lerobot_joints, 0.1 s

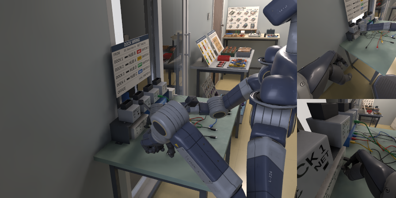R joints 5 52 -46 46 -14 -82 133, 691 -217 33, 54 -1 -84, -2 -100 0, 0, tips 13 41 122, 15 60 127, 6 45 62, -10 43 56, -22 42 50. L joints 84 63 -48 109 99 -101 3, 362 301 274, -15 -34 -93, -91 42 0, 14, tips 15 -26 124, 16 -68 126, 6 -43 74, -10 -41 66, -21 -39 59. Torso joints 552. Base. Camera 119 891 714, 41 -83 -38, -90 -43 -6
{"right_j1.pos": 4.8, "right_j2.pos": 51.5, "right_j3.pos": -45.9, "right_j4.pos": 45.8, "right_j5.pos": -13.7, "right_j6.pos": -82.1, "right_j7.pos": 133.1, "right_grip.pos": 0, "right_thumb_x.pos": 12.6, "right_thumb_y.pos": 41.0, "right_thumb_z.pos": 122.5, "right_index_x.pos": 15.2, "right_index_y.pos": 60.5, "right_index_z.pos": 127.4, "right_middle_x.pos": 6.4, "right_middle_y.pos": 44.8, "right_middle_z.pos": 62.4, "right_ring_x.pos": -9.8, "right_ring_y.pos": 43.1, "right_ring_z.pos": 56.2, "right_little_x.pos": -21.9, "right_little_y.pos": 42.2, "right_little_z.pos": 50.4, "left_j1.pos": 83.8, "left_j2.pos": 62.5, "left_j3.pos": -48.0, "left_j4.pos": 108.6, "left_j5.pos": 98.9, "left_j6.pos": -101.1, "left_j7.pos": 2.8, "left_grip.pos": 15, "left_thumb_x.pos": 14.5, "left_thumb_y.pos": -26.5, "left_thumb_z.pos": 124.2, "left_index_x.pos": 15.5, "left_index_y.pos": -67.9, "left_index_z.pos": 125.8, "left_middle_x.pos": 6.0, "left_middle_y.pos": -43.3, "left_middle_z.pos": 74.3, "left_ring_x.pos": -9.7, "left_ring_y.pos": -40.6, "left_ring_z.pos": 65.6, "left_little_x.pos": -21.0, "left_little_y.pos": -39.4, "left_little_z.pos": 59.3, "t1.pos": 551.9, "forward.pos": 0.0, "left.pos": 0.0, "turn_left.pos": 0.0}

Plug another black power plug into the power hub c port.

{"right_j1.pos": 2.7, "right_j2.pos": 53.7, "right_j3.pos": -45.3, "right_j4.pos": 41.3, "right_j5.pos": -13.1, "right_j6.pos": -80.0, "right_j7.pos": 133.9, "right_grip.pos": 0, "right_thumb_x.pos": 20.4, "right_thumb_y.pos": 74.5, "right_thumb_z.pos": 104.0, "right_index_x.pos": 26.7, "right_index_y.pos": 9.4, "right_index_z.pos": 95.4, "right_middle_x.pos": 6.4, "right_middle_y.pos": 44.6, "right_middle_z.pos": 63.1, "right_ring_x.pos": -9.9, "right_ring_y.pos": 43.1, "right_ring_z.pos": 56.3, "right_little_x.pos": -21.5, "right_little_y.pos": 42.2, "right_little_z.pos": 50.4, "left_j1.pos": 83.5, "left_j2.pos": 62.6, "left_j3.pos": -48.1, "left_j4.pos": 108.3, "left_j5.pos": 98.7, "left_j6.pos": -101.0, "left_j7.pos": 2.7, "left_grip.pos": 15, "left_thumb_x.pos": 14.7, "left_thumb_y.pos": -26.8, "left_thumb_z.pos": 124.2, "left_index_x.pos": 15.4, "left_index_y.pos": -68.1, "left_index_z.pos": 125.8, "left_middle_x.pos": 5.9, "left_middle_y.pos": -43.5, "left_middle_z.pos": 74.0, "left_ring_x.pos": -9.7, "left_ring_y.pos": -40.6, "left_ring_z.pos": 65.5, "left_little_x.pos": -20.8, "left_little_y.pos": -39.4, "left_little_z.pos": 59.4, "t1.pos": 551.8, "forward.pos": 0.1, "left.pos": 0.0, "turn_left.pos": 0.0}
